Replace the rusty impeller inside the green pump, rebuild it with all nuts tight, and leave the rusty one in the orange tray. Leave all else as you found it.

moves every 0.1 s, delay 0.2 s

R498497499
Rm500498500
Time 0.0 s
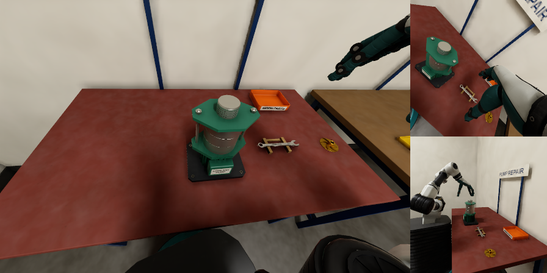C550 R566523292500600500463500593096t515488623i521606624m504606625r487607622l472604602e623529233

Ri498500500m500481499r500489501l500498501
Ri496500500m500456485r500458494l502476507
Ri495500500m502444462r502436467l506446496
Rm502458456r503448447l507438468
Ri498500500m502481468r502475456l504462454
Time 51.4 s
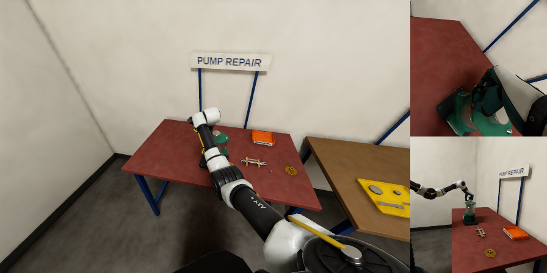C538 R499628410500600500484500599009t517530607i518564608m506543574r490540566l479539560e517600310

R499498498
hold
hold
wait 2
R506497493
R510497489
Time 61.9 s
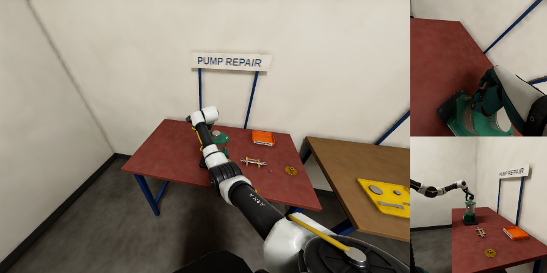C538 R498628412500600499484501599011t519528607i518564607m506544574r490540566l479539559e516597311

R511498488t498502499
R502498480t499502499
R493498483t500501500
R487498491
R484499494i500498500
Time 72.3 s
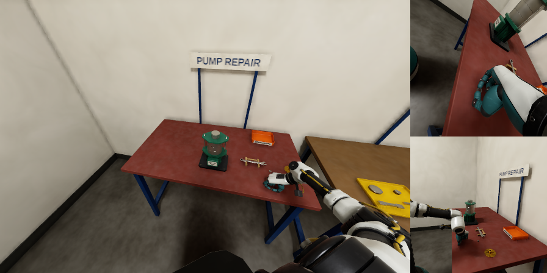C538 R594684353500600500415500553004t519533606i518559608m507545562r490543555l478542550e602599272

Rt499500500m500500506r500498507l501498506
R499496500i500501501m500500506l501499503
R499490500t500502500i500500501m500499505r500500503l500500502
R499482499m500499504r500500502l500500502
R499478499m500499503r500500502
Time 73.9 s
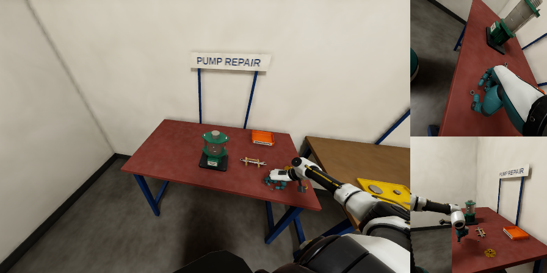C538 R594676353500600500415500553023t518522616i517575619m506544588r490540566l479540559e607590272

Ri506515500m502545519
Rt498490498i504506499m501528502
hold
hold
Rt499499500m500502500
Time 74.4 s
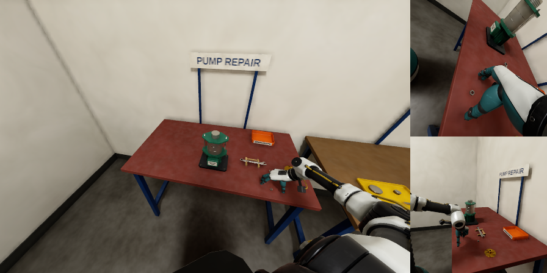C538 R594676353500600500415500553096t516489623i524605624m506604625r490540566l479540559e607590272

R496495501t499514501i500488501m500491500
R487486507500501500500t499518501i500484501m500487500
R477476514t500515501i500486500m500488500
R469466520500502500500t500505500i500496500m500488500
R464462523500502500500t500504500i500495500m500495500
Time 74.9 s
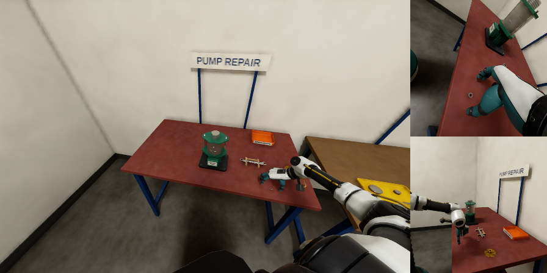C538 R590672355500600500415500553074t515504624i524591625m506594625r490540566l479540559e607589272

R462460524500503500500m500495500
R461460524500503500500t500507500
R461459524500504500500t500501500
R460459524501504500500m500498500
R461459525501504500500
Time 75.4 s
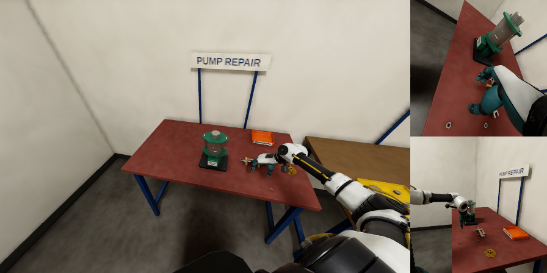C538 R572653367500600500418500557062t515509624i524586625m506587625r490540566l479540559e605591277

R461459525500504500500
R461459525500504500500
R461460524500504500500
R461460524500504500500
R461460524500504500500
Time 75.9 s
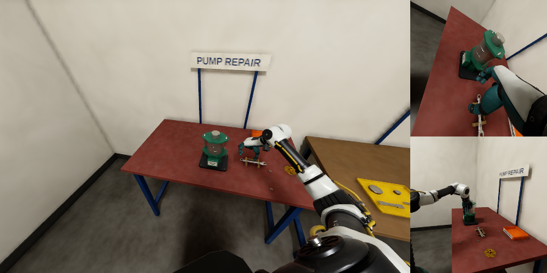C538 R554634379500600500422500563063t515508624i524586625m506586625r490540566l479540559e589602289

R461459524500504500500
R461461524500503500500
R459464526501503500500
R457470527501503499500
R453479529501503499500
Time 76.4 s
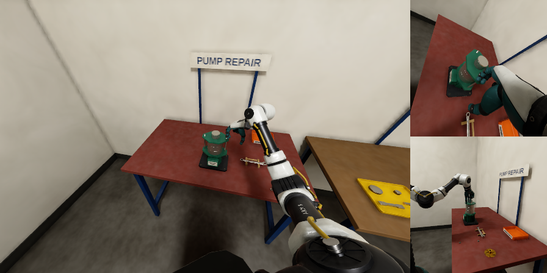C538 R535616392499600500426500567063t515508624i524586625m506586625r490540566l479540559e562603307

R453491528500503499500
R459506525
R469517519
R484525510501501500500
R495527503
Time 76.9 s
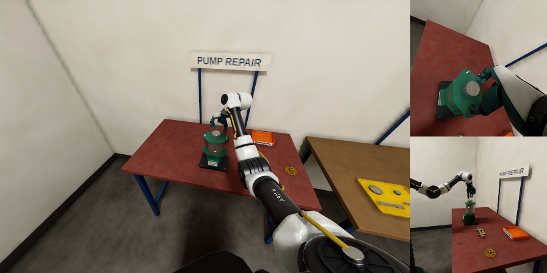C538 R516614405500600499428501570063t515508624i524586625m506586625r490540566l479540559e538595316

R500522499
R500514498
R499506498
hold
hold
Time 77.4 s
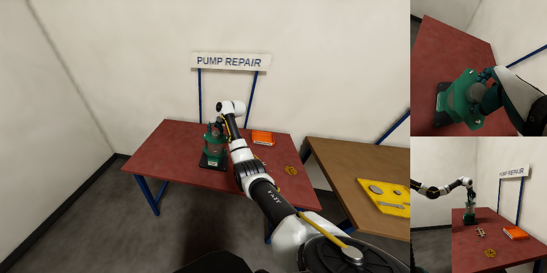C538 R514623406500600500429500570063t515508624i524586625m506586625r490540566l479540559e536598315

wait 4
R500498498
hold
hold
R500498498
hold
Rt500503500i500497500m500498500
Rt500506500i500495500m500495500
Ri500495500
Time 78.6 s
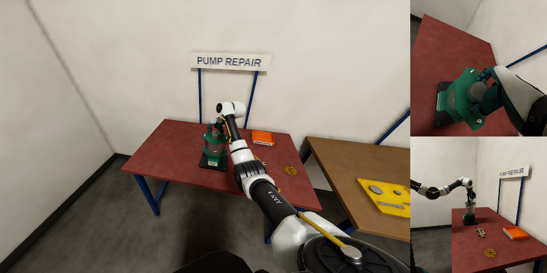C538 R514623406500600500429500570062t515508624i524585625m506585625r490540566l479540559e537598314

R499497498t500505500i500495500m500495500
Rt500504500i500495500m500495500
Rt500504500i500495500m500495500
Rt500504500i500495500m501495500
Rt500499500i500495500m501495500
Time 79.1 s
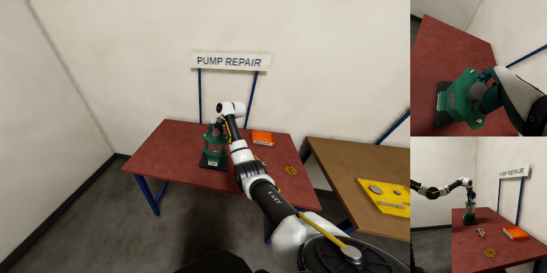C538 R514623406500600500429500570047t515515624i524577625m506577625r490540566l479540559e537598314

Ri500495500m501500500
Rt501509499i500497499m500496499
Rt502525495i499492498m499491497r500500497l500500498
Rt503537490i498486497m499484495
Rt503536490i498484497m499484495r500500497l501500497
Rt503536489i498482496m499482494r500500497
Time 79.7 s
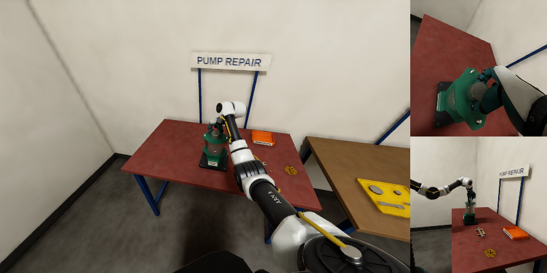C538 R514623405500600500429500570042t515517624i524574625m506575625r490540565l479540558e537598314

Rr500500497l501500498
Rm500482494r500500497l500500498
Rr500500497l500500498
hold
R499498499r500501497l500501498
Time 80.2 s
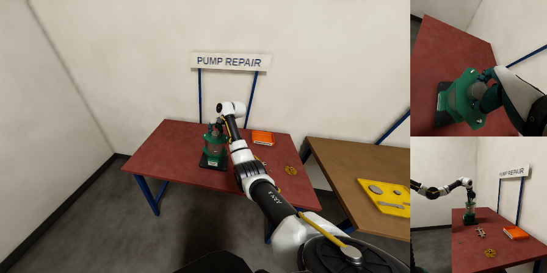C538 R514623406500600500429500570041t515518624i523573625m506574625r490540559l479540554e537598315

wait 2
R499496499t502536489r499501499l500501498
R499495499
R499492499
R499490499r500502499
R499486498
R500483498
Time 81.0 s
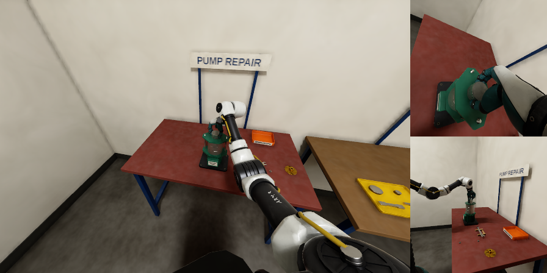C538 R514623405500600499429501570041t515518624i523573625m506574625r490541557l478541551e536598314

R500481498
R500480498
R499480498
R499481498
R499483498
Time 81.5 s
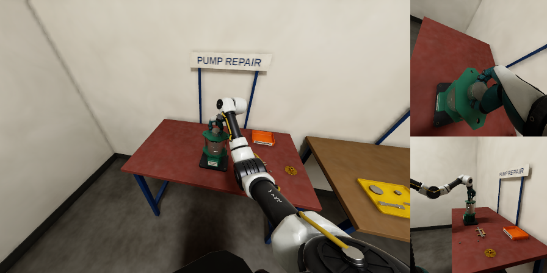C538 R514617405500600500429500570041t515518624i523573625m506574625r490543556l478541551e536596315

R499486498
hold
hold
hold
hold
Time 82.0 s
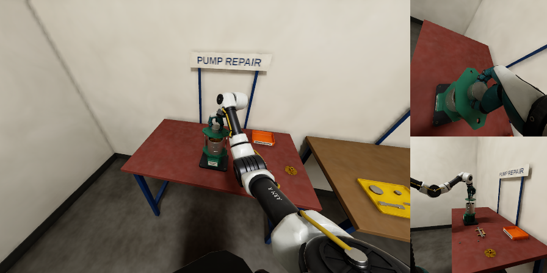C539 R514613405500600500429500570041t514518624i523573625m506574625r490543556l478541551e536594316

hold
hold
R499494497
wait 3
R507491489
R516487480
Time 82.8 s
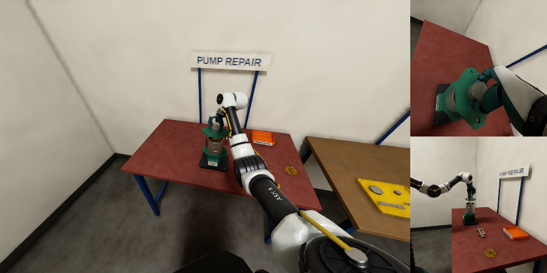C539 R514612405500600500429500570041t514518624i523573625m506574625r490543556l478541551e536594316

R529486467
R537489459
R541499455500500500500
R539510455
R533527461
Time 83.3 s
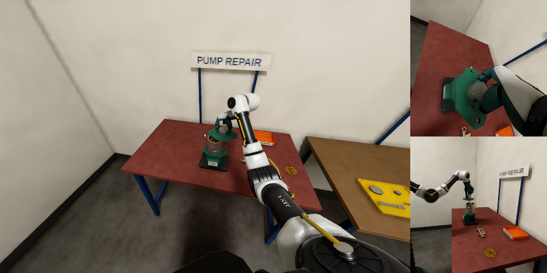C538 R527610391500600501429499570041t514518624i523573625m506575625r490543556l478541551e555604308

R526540468
R519551476
R515554481
R513555483
R513556483
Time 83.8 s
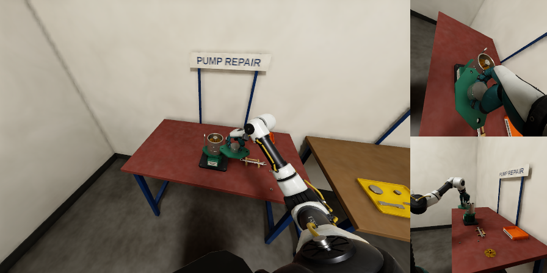C538 R539630377500600500429500570041t514518624i523573625m506575625r490543556l478541551e579611290

R513555483
R513554484
R512550485
R510546487t504536489
R507538490
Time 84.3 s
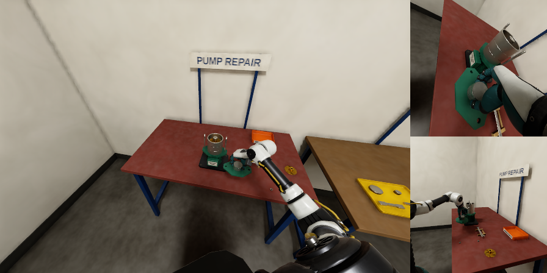C538 R546659370500600500429500570041t514518624i523573625m506575625r490543556l478541551e583616277

R504531493
R501521497
R499514498
R499504499
hold
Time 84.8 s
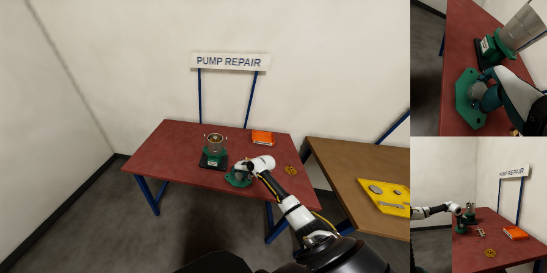C538 R548675368499600500429500571041t514518624i523573625m506575625r490543556l478541551e579621273

hold
hold
R499496499
hold
R499498499t502519496i499491498m500491497
Rt501500500i500499500m500499500
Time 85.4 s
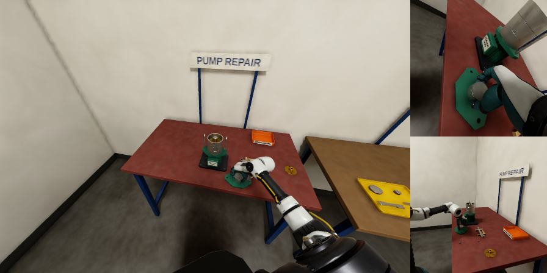C538 R548676368500600500429500571041t514518624i523573625m506575625r490543556l478541551e579621273

Rt500498500i500502500m500502500
Rt500496500i500504500m500504500
Rt500491500i500511500m500510500r500499502l500499501
Rt500488500i500512500m500512500r500497503l501497503
Rt500493500i500508500m500507500r500498506l500498505
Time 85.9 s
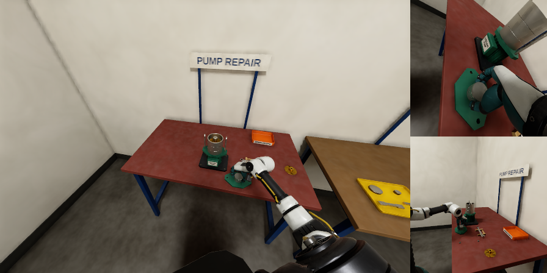C538 R548676368500600500429500570051t515513624i524578625m506579625r490543556l478541551e579621274

Rt500499500r500499504
R499494499r500500503l500500502
R499486499r500500502l500501503
R499478499r500500502
R499475499r500500502
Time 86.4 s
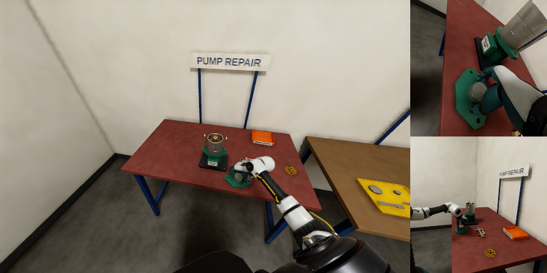C538 R548674368500600500429500571065t515507625i524586625m506587626r490540562l478539556e580620273

R499480499r500500502l501500501
R499488500r500500502
Rr500500502l501500501
Rl500499501
hold
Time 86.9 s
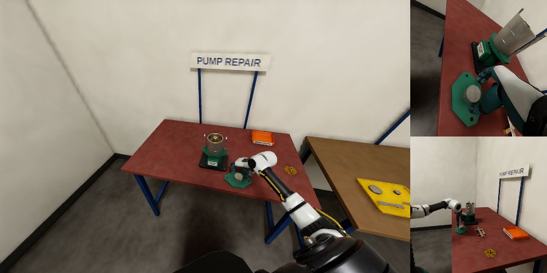C538 R548667368500600500429500571065t515507625i524586625m506587626r490540565l479540559e584618274

hold
hold
R500499500
hold
hold
R499499500
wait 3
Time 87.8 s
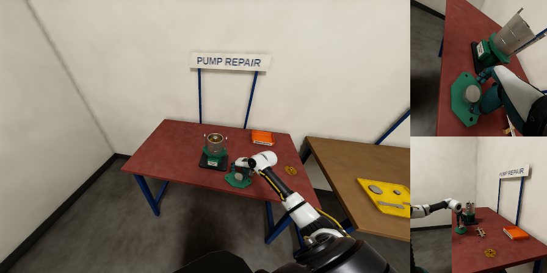C538 R548667368500600500429500571065t515507625i524586625m506587626r490540566l478539560e583618274

Rt500498500i499503500m500495498
Rt500492501i496509501m499478490
Rt501486500i494515500m499464472
Rt500484498i493515498m500465460
Rm502479461
Rt500494498m502493477
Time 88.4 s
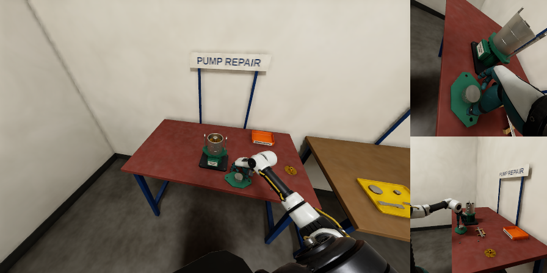C538 R548667368500600500429500571067t515494625i518602625m505551599r490540566l478539560e583618274

Rm500499491
Rm500500497
Ri500501500
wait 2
R496486506500505500500t500518502i499489502
R494475513500511500500i499483502
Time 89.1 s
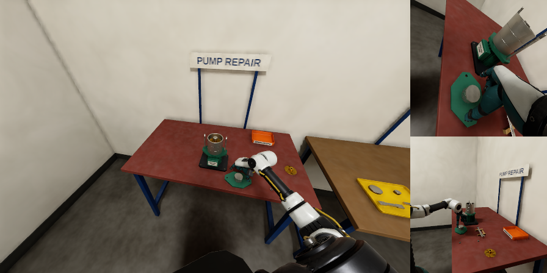C538 R548667368500600500429500571072t515488623i515606624m506544575r490540566l478539560e583618274

R492466519500517500500i500485501
R492466519500519499500t500511500i500489500
R491467518500521499500t500512500i500490500
R492469517501521500500t500512500i500489500
R493471516501522500500t500511500i500489500
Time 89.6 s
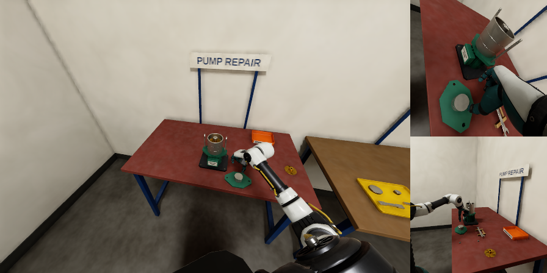C538 R545654376500600500450500586039t515511625i515585626m506544575r490540566l478539560e577619279

R494472515500522500500t500501499i500497499
R493474514500522499500t501513498i502486498m500500497r500500498l501500498
R494474513500521499500t500502500i500496500m500500499r500500501l501500500
R494475513500521499500t500499500i500499500r500500501
R494475513500521500500t501510498i501490498m500499500r500500499l500501500
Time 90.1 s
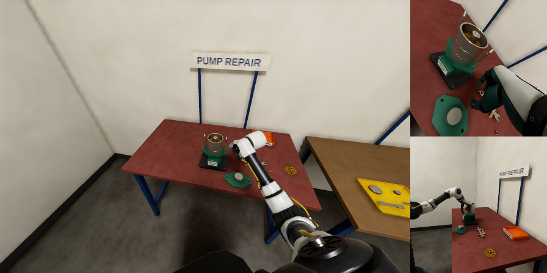C538 R543641384500600500484500599017t515525624i516569625m506544573r490540565l479539559e564621287

R493476513500522500500t500499500i500501500m500500501r499500500l500500501
R494476512500522499500i499502501r499500500
R494475512500521499500r500500501l500500501
R493475512500521499500
R491476513500522500500
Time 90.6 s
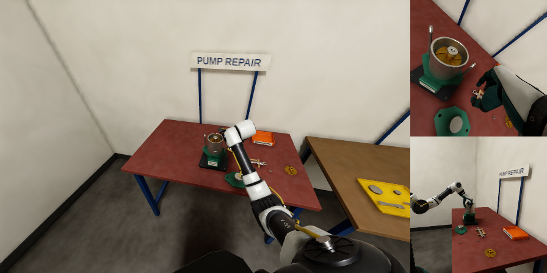C538 R540630390500600500520500598020t515523624i515571626m506544574r490540566l479539560e548619296

R488477513500522499500
R485478514501521499500
R482480514501521499500
R478484514500522500500
R474487513500521500500
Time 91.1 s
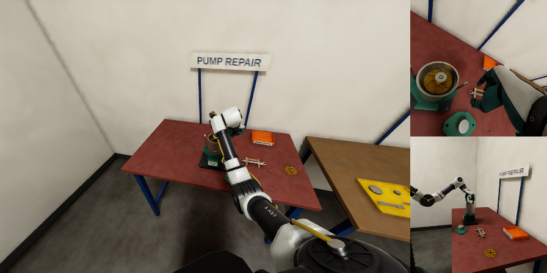C538 R535620397500600500553500585021t515522624i515572626m506544574r490540566l479539560e531610306

R470491512500520500500
R469495511501519499500
R470498509501517499500
R472500508501514500500
R477500505500510500500
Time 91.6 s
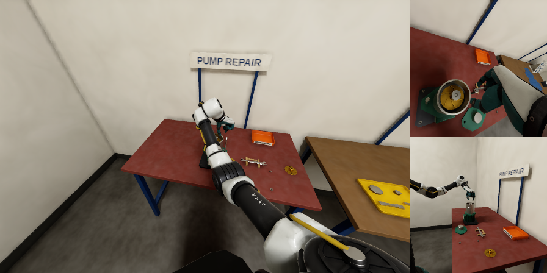C538 R522617404500600500578500562021t515522624i515572626m506544574r490540566l479539560e515595313

R483500503500507500500
R490500501
R496499499
hold
hold
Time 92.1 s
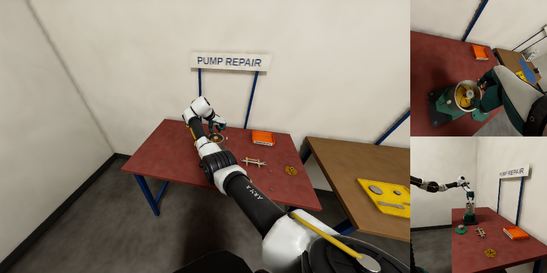C538 R515618406500600500585500553021t515522624i515572626m506544574r490540566l479539560e510587315

hold
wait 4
R500508498
R500518498
R500524498
R499519498
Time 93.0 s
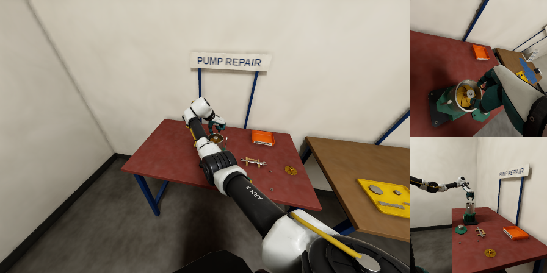C538 R515621406500600500584500554021t515522624i515572626m506544574r490540566l479539560e510588314

R499515498
R499509498
hold
R500500498
hold
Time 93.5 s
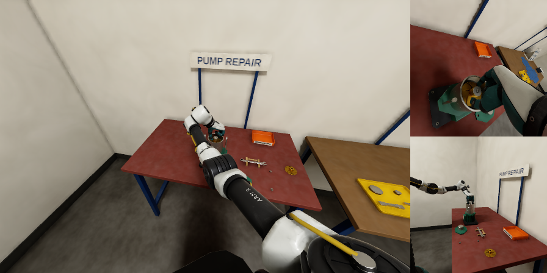C538 R514629406500600500584500554021t515522624i515572626m506544574r490540566l479539560e511590313

hold
Rt500511500i500493499
hold
Rt500505500i500494500
Rt500499500i500499500
Rt501511497i502489497m500500499r500500499l500500499
Rt502523492i504477492m500500497r500500497l501500497
Rt503531487i505470487
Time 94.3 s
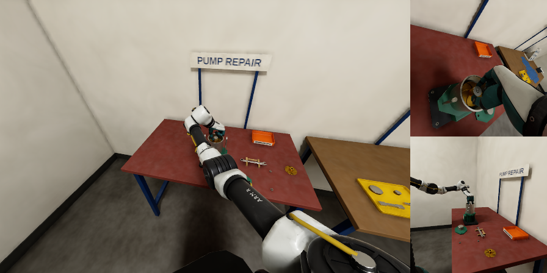C538 R515629406500600500584500554010t515530624i516566625m506544573r490540565l479539559e511590313

Rm500500497r500500497
Rt503530487i504470487m500500497r500500497l501500497
Rm500500497
Rm500500497r500500497
Rt504529488m500500497r500500497l500500498
hold
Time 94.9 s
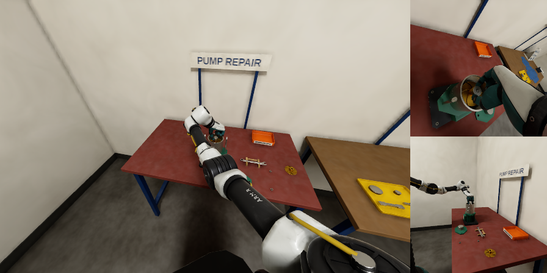C538 R515629406500600500584500554009t515531624i518566625m506544568r490540561l479539555e511590313

R499498499500498500500t505529488m500500497r500501497l500500498
R499498499500486500500
R499498499500474500500
R499498499500465500500t506530487m500501498r499501499l500501499
R499498499500463500500
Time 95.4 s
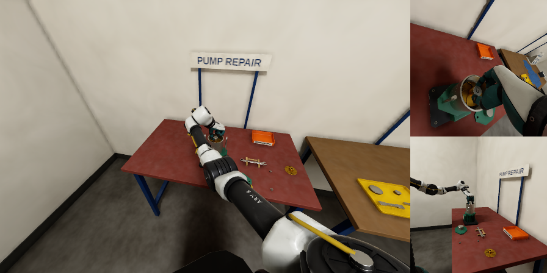C538 R514629406500600500575500567009t515531624i518565625m506544564r490541557l479539552e512596311

R499498499500463501500
R499498499500463501500r500502499l500501499
R499498499500463501500
R498498499500463500500
R498498499500463500500
